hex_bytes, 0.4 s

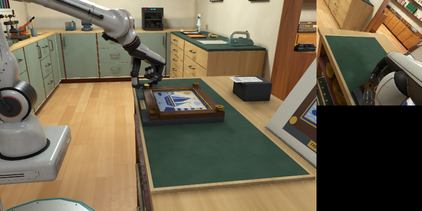R -45 303 982, 0 100 1, 76 0 65, 8, tips 25 46 154, 25 87 156, 9 64 89, -14 60 80, -31 59 73. Base. Camera 346, 0 36 93, 100 -1 0

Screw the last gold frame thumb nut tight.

8057EE7FE7FF811B00FFF800800800800800800800800800800800800800800800800800800
